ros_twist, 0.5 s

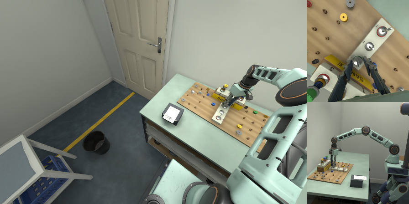R 677 25 69, 0 0 -100, -76 65 0, 41. Base. Camera -20 181 672, 50 38 -78, 61 -80 0

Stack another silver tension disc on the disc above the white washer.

twist: {linear: {x: 0.043, y: 0.151, z: 0.083}, angular: {x: 0.08, y: -0.09, z: -0.22}}
gripper: {position: 0.041}
cmd_vel: {linear: {x: 0.000, y: 0.000}, angular: {z: 0.000}}
